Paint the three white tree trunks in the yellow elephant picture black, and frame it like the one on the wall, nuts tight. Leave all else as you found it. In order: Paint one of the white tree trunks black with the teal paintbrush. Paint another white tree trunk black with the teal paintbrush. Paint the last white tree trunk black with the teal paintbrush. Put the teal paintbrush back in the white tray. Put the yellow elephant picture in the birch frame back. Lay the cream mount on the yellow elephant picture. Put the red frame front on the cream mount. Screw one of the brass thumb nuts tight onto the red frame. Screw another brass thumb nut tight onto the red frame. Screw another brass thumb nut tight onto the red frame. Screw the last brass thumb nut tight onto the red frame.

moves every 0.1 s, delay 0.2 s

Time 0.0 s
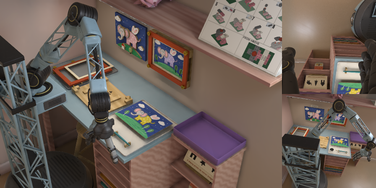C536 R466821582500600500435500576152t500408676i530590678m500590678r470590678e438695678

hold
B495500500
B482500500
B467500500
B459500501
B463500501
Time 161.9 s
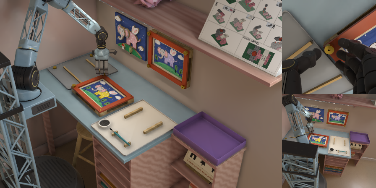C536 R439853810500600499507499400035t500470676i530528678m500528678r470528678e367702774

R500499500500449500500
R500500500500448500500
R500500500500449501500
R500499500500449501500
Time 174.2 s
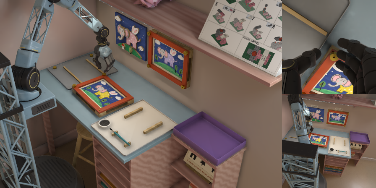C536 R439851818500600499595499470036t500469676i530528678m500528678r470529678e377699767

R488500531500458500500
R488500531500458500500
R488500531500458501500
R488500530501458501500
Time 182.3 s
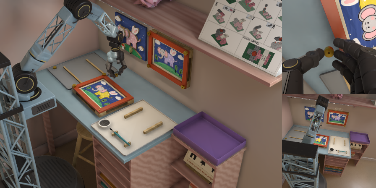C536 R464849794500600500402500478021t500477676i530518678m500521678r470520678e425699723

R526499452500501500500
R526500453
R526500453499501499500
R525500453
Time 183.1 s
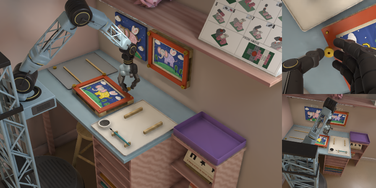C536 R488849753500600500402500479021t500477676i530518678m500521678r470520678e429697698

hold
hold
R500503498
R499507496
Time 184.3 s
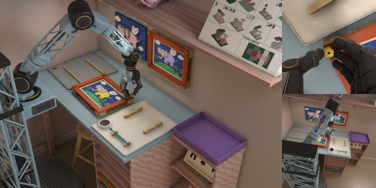C536 R490855747500600500402500480021t500477676i530518678m500521678r470520678e433700694

R500503501
hold
hold
R500502500500508500500t500504499i500499500r500499500
R500503500500518500500t500507498i500498499m500494498r500498499
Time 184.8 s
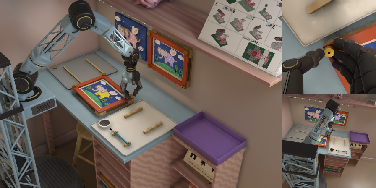C536 R490856747500600500402500480020t500478676i530518678m500521678r470520678e434701694

R500503500500532500500t500508498i500497499m500493498r500497499
R500502500500544500500t500509497i500497499m500492498r500497499
R499502500500551500500
R499502500500552500500e491496527
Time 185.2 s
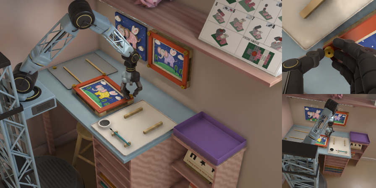C536 R490856747500600500400500506020t500478675i530516677m500521678r470518677e433700698

R499502501500553500500
R499502501500554500500
R499502501500554501500
R499502501500554501500
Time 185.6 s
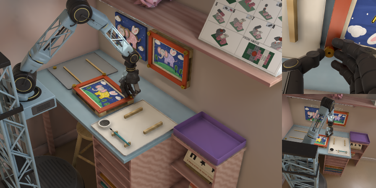C536 R490856746501600500432500574019t500479675i530515677m500521678r470517677e428698708

R499502501500555500500
R499502501500555500500
R499502502500554500500
R500502502500554500500e491503530
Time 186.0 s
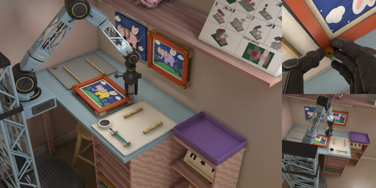C536 R490856746500600500507500600019t500479675i530515677m500521678r470517677e424697718

R500502502500554500500
R500503502500554500500
R500502501500554500500
R500502501500553500500
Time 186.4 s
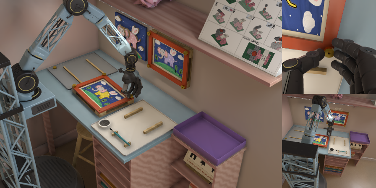C536 R490856746500600500576500564019t500478675i530515677m500521678r470517677e420698729

R500502501500552500500
R500502501500552500500
R501502501499552500500
R501502501499552500500
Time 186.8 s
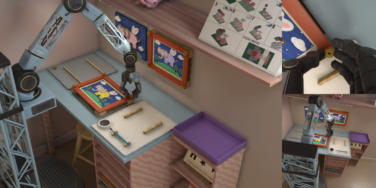C536 R490856746500600500600500491019t500479675i530515677m500521678r470517677e416699739

R501502500500551500500e490512528
R501502500500550500500
R501502500500550500500
R501502500499550500500
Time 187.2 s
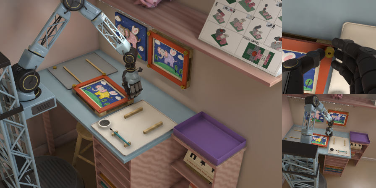C536 R490857746500600500566500424019t500479675i530515677m500522678r470517677e412703750

R500502499499549500500
R500502499499548500500
R500502499500548500500
R500502499500548500500e492517524
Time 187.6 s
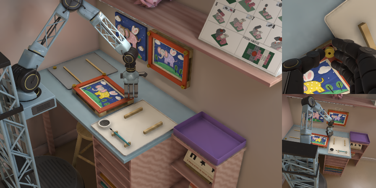C536 R490857746499600500498500400019t500479675i530515677m500522678r470517677e408709760

R500502499499547500500
R500502499499547500500
R500502499500546500500t500507498m500490497
R499502499500541500500
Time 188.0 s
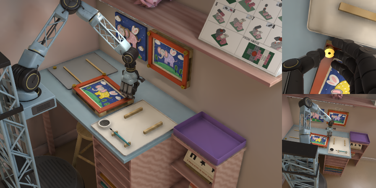C536 R490857746500600500433500425019t500479675i530515677m500522678r470517677e404715769

R499502499499525500500
R499502499499509500500
hold
hold
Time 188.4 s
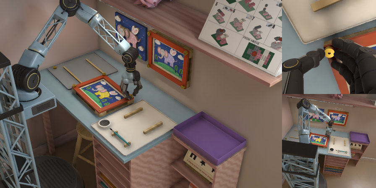C536 R490857746500600499404500471019t500479675i530515677m500522678r470517677e401720776

R499495500500499501500t500505498m500493498
R499488500500495501500t500501500m500498500e496494498
R500490499500480500500t500499500m500501500e499489492
R500496500500464500500t500496501i500504501m500505501r500503501e504485485
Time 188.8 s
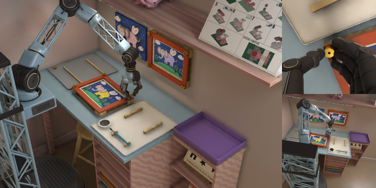C536 R490856746500600499404500472019t500479675i530515677m500521678r470517677e401720776

R501500500500456500500t500492501i500509501m500507500r500507501e506484481
R501500499500454500500t500491501i500512501m500508500r500510501
R500499500501454500500m500505500r500508501
R500499500501454500500i500506500r500505500
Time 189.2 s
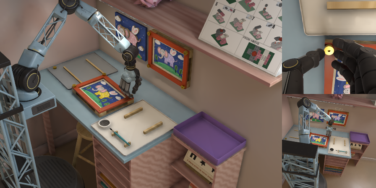C536 R490853746500600499426499433022t500477675i530518677m500523678r470519677e402714770

R500500499500453500500
R500500500500452500500i500501500e507488481
R500499500500452500500r500501500
R500500500500452500500
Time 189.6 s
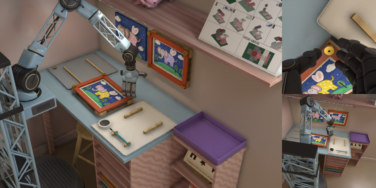C536 R490853746500600499487499401034t500471676i530528678m500528678r470527678e406708760

R500500500500452500500
R500500500500451500500
R500499500501450500500
R500499500501449501500
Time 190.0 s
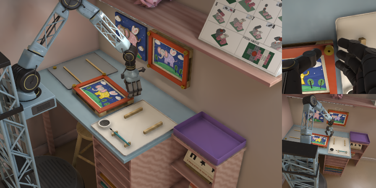C536 R491853746500600499556499417034t500470676i530528678m500528678r470528678e409703751

R500500499500449501500
R500500500500449500500
R500500500500449500500
R500499500501450500500
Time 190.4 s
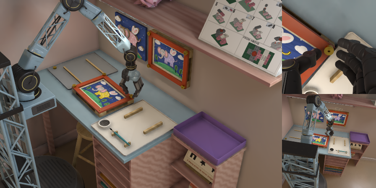C536 R490853746500600499598500480034t500470676i530528678m500528678r470528678e413699740

R500500500501450500500
R500500500500449500500
R500500500500449500500e507498481
R500500500500449500500
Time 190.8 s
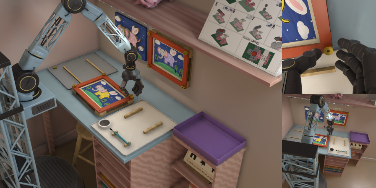C536 R490853746500600500585500553034t500470676i530528678m500528678r470528678e417696730

R499500500500449500500
R500499500500450500500
R500500500500450501500
R500500500500449501500
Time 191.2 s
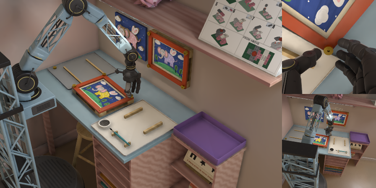C536 R490853746500600500523500597034t500470676i530528678m500528678r470528678e421696721

R500500500501449500500
R500499500501449500500
R499500499500449500500
R500501500500450500500
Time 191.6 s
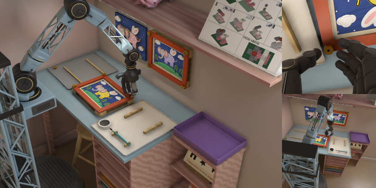C536 R490853747500600500449500586034t500470676i530528678m500528678r470528678e425696711

R500500500500450500500
R500500500500449500500
R500505500500458500500
R500512500500472501500e511509491
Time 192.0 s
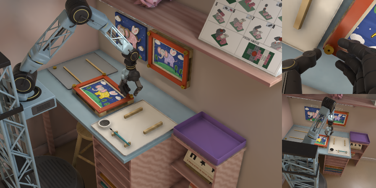C536 R490853747500600500404500527034t500470676i530528678m500528678r470528678e429697701

R499512500501485501500e508508497
Re504503499
R500501499
R500500500500500499500
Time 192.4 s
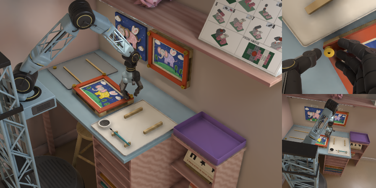C536 R490857747499600500402499480034t500470676i530528678m500528678r470528678e433701696

hold
Rt500501500i500501500
R500500500500501500500t500504500i500497501m500496500r500497501
Rt500506500i500494501m500495500r500493501
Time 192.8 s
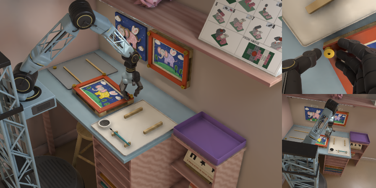C536 R490857747500600500402500480034t500470676i530528678m500528678r470528678e433700696

R500500500500503500500i500490500m500495500r500495500
R500500500500507500500t500506500i500494500m500495500r500494500
R500500500500520500500t500505500i500496500m500495500r500495500
R500500500500538500500t500502499i500499499m500499499r500498499
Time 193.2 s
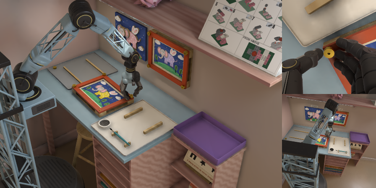C536 R490857747500600500402500482025t500475676i530523678m500524678r470523679e433700697

R500500500500549500500t500505498i500498499m500497499r500498499
R500500500500551500500t500509496i500497498m500495498r500497498
R499500500499552500500i500497499
R499500501499553501500t500510497i500497499m500494498r500497499
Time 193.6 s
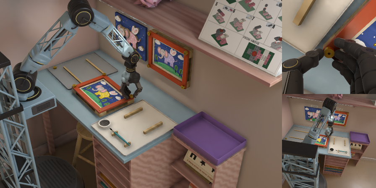C536 R490857747500600500405500531023t500477676i530518678m500523678r470519678e431699703

R499500501500554500500t500509497
R499500501500554500500
R499500501500554500500i500499500m500493498
R500500501499554500500
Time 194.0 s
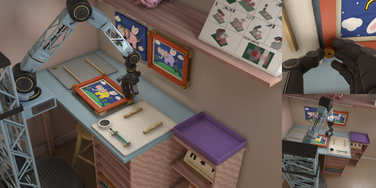C536 R490857746500600500456500590021t500478675i530515676m500523678r470516676e427698713

R500500500499554500500e489501529
R500500500500554500500
R500500500500554500500
R500500500499553500500
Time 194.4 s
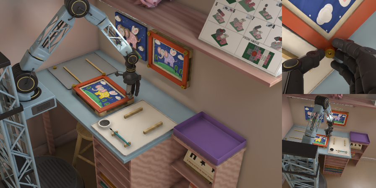C536 R490857746500600500535500594021t500479675i530515676m500523678r470516676e423698724

R501500500499551500500
R501500500500551500500
R501500499500552500500e489506526
R501500499499552500500m500492498
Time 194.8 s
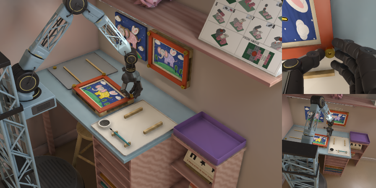C536 R490857746500600500591501541021t500479675i530515676m500523678r470516676e418699734

R501500500499551500500
R501500499500550499500
R500500499500549499500
R500500499500549500500
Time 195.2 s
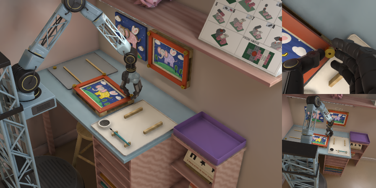C536 R490857746499600500594500465021t500479675i530515676m500523678r470516676e414702745

R500500499499549500500i500499500
R500500499499549500500m500491497e490514528
R500500500500548500500
R500500500500547500500r500499500
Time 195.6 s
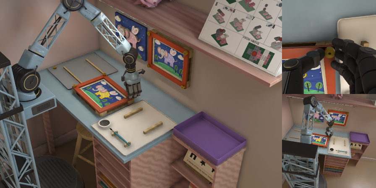C536 R490857746500600500545500411021t500479675i530514676m500523678r470516676e410706754

R499500500500547500500
R498500501500547500500t500508497m500491498
R498500501500546500500e491517523
R498500500500546501500t500507498
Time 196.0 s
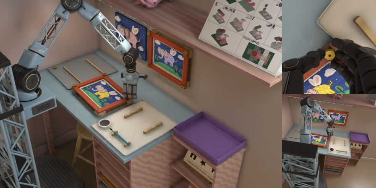C536 R491857745500600499475500403022t500480675i530514676m500525679r470515676e406712764

R499501500500545500500
R500501501500545500500t500503499
R500500501500538500500t500501500e494516517
R500501502500521500500m500495498r500499500
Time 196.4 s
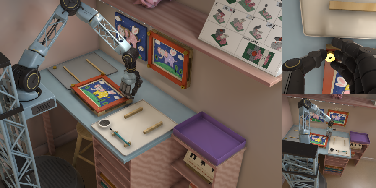C536 R490857745500600500419500441014t500484674i530514676m500521678r470515677e403719773

Rt500499501i500501501m500495499
Rr500500501
Rt500499501i500501501m500496499
R500499500m500497499
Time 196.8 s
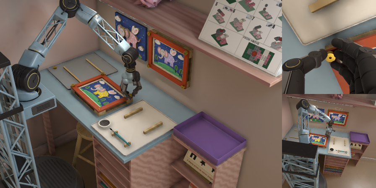C536 R490857745500600500403500474014t500484674i530514677m500522678r470516677e401723778

R500494500t500501500i500499500m500499500r500500499
R501491501500492500500t500500499i500500499m500501500
R502491501500474500500r500501499
R503493501500459500500t500496500i500505500m500503500r500504501
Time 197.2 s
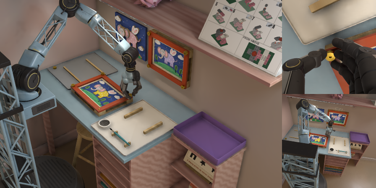C536 R490855746500600500404500472015t500483675i530515677m500522679r470516677e400722778

R503496503500454500500t500491501i500509501m500506500r500508501
R503498504500453500500t500488501i500512501m500508499r500511501
R502500505500453500500t500490501m500505500e507487483
R501500505500452500500m500502500e506488483
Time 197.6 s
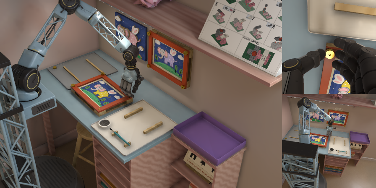C536 R491853747500600500436500423024t500478675i530521677m500526679r470521677e402715771

R500500506500451500500m500499500e506487481
R499499505500451500500e507487480
R498499505500452500500
R497500505500452500500
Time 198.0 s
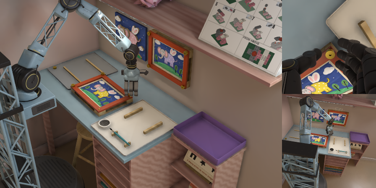C536 R492853749500600499504499400035t500471675i530528678m500529678r470528678e405710763

R496500504500451500500
R496499503501451501500
R495499503501450501500
R495500502500449500500
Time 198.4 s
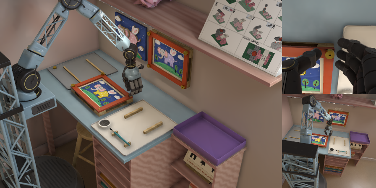C536 R490853751500600499570499428035t500471675i530528678m500528678r470528678e408704754

R494500500500449500500
R494499499501450500500
R495500498501449500500
R495500497500449500500e506493479
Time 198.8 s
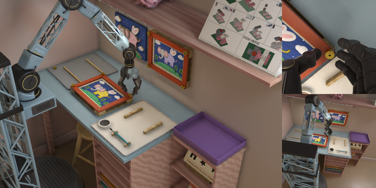C536 R488853752500600499600500497035t500471675i530528678m500528678r470528678e411699744

R495500497500449500500
R495500496500450501500
R497499494500450501500
R498500494500449500500
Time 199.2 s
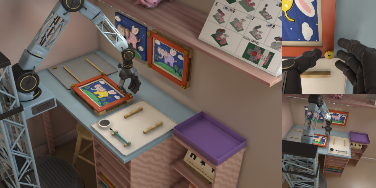C536 R486853751500600500574500567035t500471675i530528678m500528678r470528678e414696734

R499500494500449500500
R500500494500449500500
R502500495500449500500
R502500495500450501500
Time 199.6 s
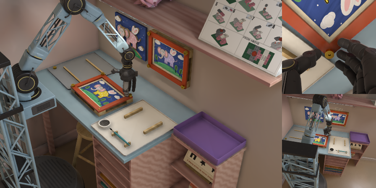C536 R485853749500600499506501600035t500471675i530528678m500528678r470528678e418694723

R503499495500450501500
R504500495501449500500
R505500496501449500500e510504477
R506500498500449500500
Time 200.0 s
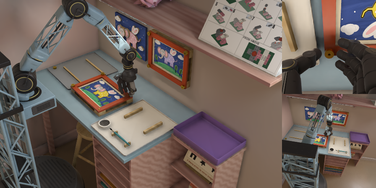C536 R486853747500600499435501576035t500470675i530528678m500528678r470528678e423694712

R506500500500449500500
R506501500500452500500
R504508500500464500500
R502515501500477500500
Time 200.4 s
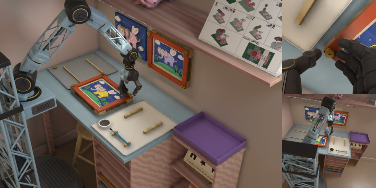C536 R489853746500600500400500510035t500470675i530528678m500528678r470528678e428696702

R501512501501489500500
hold
hold
hold
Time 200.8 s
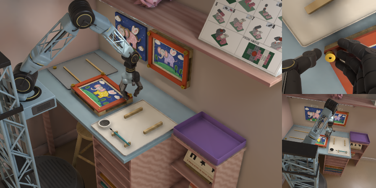C536 R490857746500600500402500479035t500470675i530528678m500528678r470528678e433700698

Rt500501500i500499500m500498500r500499500
R499501499t500504500i500495500m500495500r500496500
Rt500508500i500492500m500492500r500492500
R500501499500502500500t500510500i500490500m500489500r500490500
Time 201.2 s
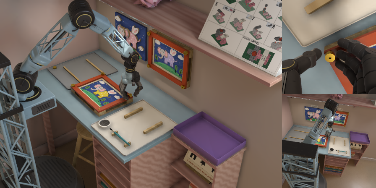C536 R490857746500600500402500480033t500471675i530527678m500527678r470527678e433700697

R500501500500505500500t500501500i500499500m500499500r500499500
R499501500500511500500t500504498i500498499m500498499r500498499
R497501500499527500500t500507498i500497499m500496499r500497499
R495500500499543500500t500509497
